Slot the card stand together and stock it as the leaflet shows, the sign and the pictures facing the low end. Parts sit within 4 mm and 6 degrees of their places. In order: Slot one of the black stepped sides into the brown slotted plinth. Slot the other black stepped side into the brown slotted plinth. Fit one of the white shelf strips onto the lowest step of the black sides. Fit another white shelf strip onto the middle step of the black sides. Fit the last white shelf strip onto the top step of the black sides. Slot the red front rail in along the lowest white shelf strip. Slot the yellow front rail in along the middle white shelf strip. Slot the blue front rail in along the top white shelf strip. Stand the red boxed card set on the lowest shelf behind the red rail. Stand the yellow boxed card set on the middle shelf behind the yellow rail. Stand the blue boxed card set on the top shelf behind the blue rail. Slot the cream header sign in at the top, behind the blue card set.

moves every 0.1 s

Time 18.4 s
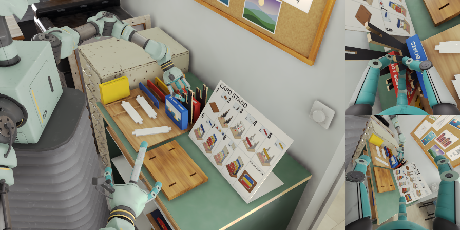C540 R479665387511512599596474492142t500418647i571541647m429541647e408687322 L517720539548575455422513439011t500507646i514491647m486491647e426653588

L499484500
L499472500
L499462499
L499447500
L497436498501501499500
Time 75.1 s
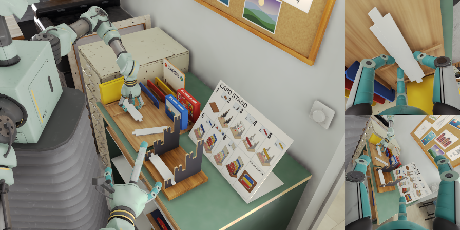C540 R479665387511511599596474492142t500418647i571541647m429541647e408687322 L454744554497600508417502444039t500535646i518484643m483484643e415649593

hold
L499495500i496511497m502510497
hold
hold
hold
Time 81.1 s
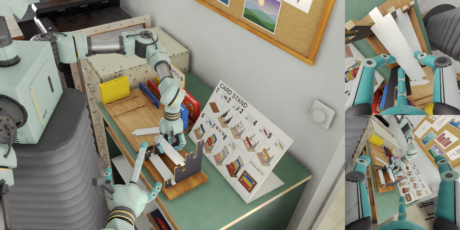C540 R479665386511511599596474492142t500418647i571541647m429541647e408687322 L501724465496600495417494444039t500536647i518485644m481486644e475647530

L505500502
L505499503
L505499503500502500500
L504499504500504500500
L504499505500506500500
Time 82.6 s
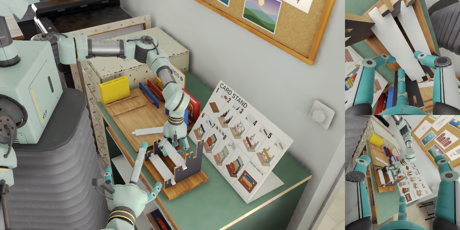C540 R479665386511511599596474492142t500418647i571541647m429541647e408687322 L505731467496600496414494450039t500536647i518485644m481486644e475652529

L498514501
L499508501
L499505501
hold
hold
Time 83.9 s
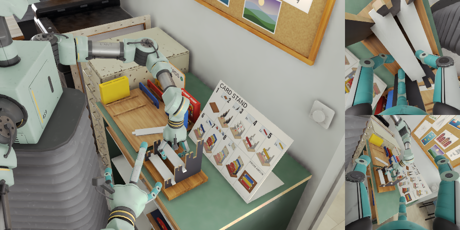C540 R479665386511511599596474492142t500418647i571541647m429541647e408687322 L504735467496600496414494450050t500542647i523483644m476484644e475655529

Lt500502500i512496502
Lt500498500m494498501
Li504500501m497499501
hold
hold
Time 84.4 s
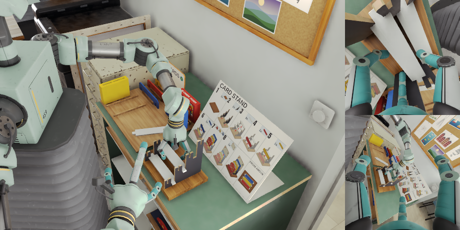C540 R479665386511511599596474492142t500418647i571541647m429541647e408687322 L504735467496600496414494450067t500543647i535479646m464479647e475655529

L499492501i501500500m499500500
L499485501
L499473501
L498462502
L496449504
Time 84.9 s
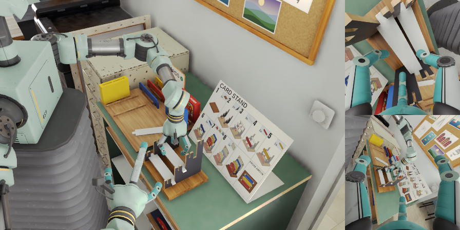C540 R479665386511511599596474492142t500418647i571541647m429541647e408687322 L504726467496600495414494450068t500543647i536479646m464479647e475650530

L492441507
L483446514
L476459521
L474476522
L478488520
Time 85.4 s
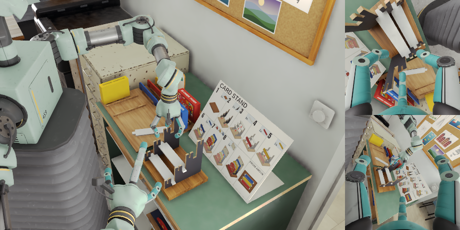C540 R478665386511511599596474492142t500418647i571541647m429541647e408687322 L497709473496600495414494450068t500543647i536479646m464479647e473636538

L485495513
hold
hold
hold
hold
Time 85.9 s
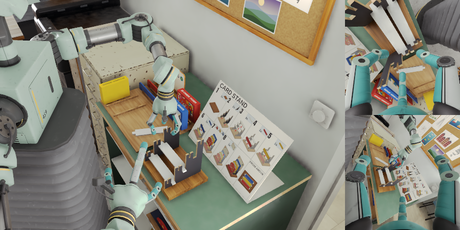C540 R479665386511511599596474492142t500418647i571541647m429541647e408687322 L495709475496600496414494450068t500543647i536479646m464479647e471635542

hold
Lt500501500i502499501m498499500
Lt500511503i510494503m490494503
Lt500526503i522487503m478487503
Lt500530501i529483500m472483500
Lt500527497i525485497m475485497
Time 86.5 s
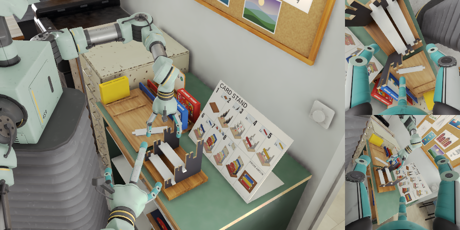C540 R479665386511511599596474492142t500418647i571541647m429541647e408687322 L495709475496600496414494450124t500570650i561465649m440465650e471635542

hold
Lt500509498m493496498
Lt500504499
Li501500500
L499495501t500487500i493504500m507504500
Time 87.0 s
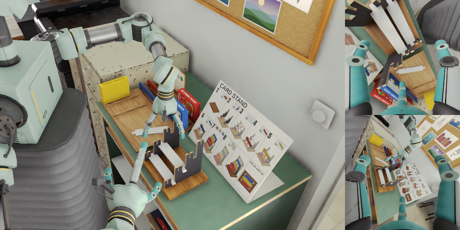C540 R479665386511511599596474492142t500418647i571541647m429541647e408687322 L495709475496600496414494450142t500582647i571459647m430459647e471635542

L499490501t500487500i490506500m510506500
L498481503499501500500t500489499i490506499m509506499
L497472506499502499500t500493499i491505499m508505499e496488506
L493472517499510499500t500494500i490506500m509505500
L488480532499524498500t500495500i489506500m510506500
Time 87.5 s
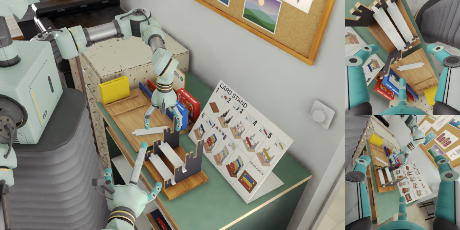C540 R479665386511511599596474492142t500418647i571541647m429541647e408687322 L494701478496600495411494455111t500565647i554469646m445468647e470631544

L483493545499537497500t500495500i489506500m510506500
L482504550499546497500t500494500i490506500m510506500
L482514549499549497500t500492500i489506500m510506500
L483520546499551497500t500492500i491506499m510506499
L483525543500551496500t500491500i496503500m504502500
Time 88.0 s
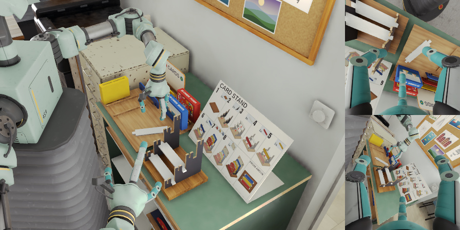C540 R479665387511511599596474492142t500418647i571541647m429541647e408687322 L487704496498600495402498517081t500555647i539477646m460477646e460638561

L484529541500551496500t500491500i497502499m504502499
L485533538500551496500t500491500
L486536535500552497500t500499500i495503499m504502500
L487540531500552497500t500491499i487508497m514508497
L489542527500551497500t500497500i497501500m503502500
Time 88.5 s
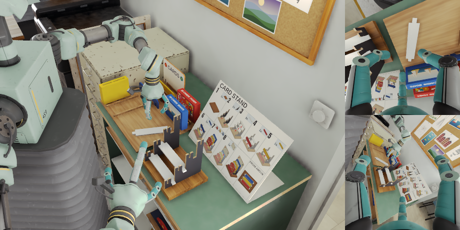C540 R479665387511511599596474492142t500418647i571541647m429541647e408687322 L482719511499600496438503578061t500544646i531482644m468482645e449651573

L491544521500547497500t500490498i492504498m509506497
L493544516501541497500t500501499i507496501m493496501
L495539510501531497500i507496501
L497531506501519498500e493524499
L498521503500510499500e496517498
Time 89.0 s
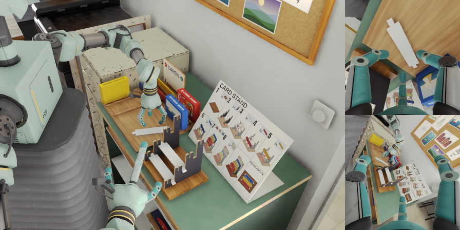C540 R479665387511511599596474492142t500418647i571541647m429541647e408687322 L480735516501600497481504598069t500543645i536479645m463479646e442662576

hold
hold
hold
hold
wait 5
L499506500
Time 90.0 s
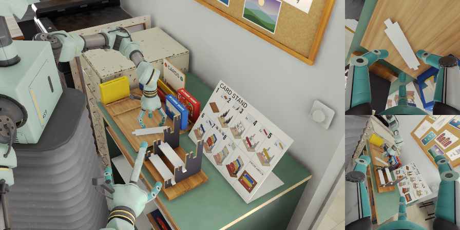C540 R479665387511511599596474492142t500418647i571541647m429541647e408687322 L480737516501600496483504598070t500543645i537478645m463479646e441665576

L499515499
L499524499
L499528500
L499527501
L499524501
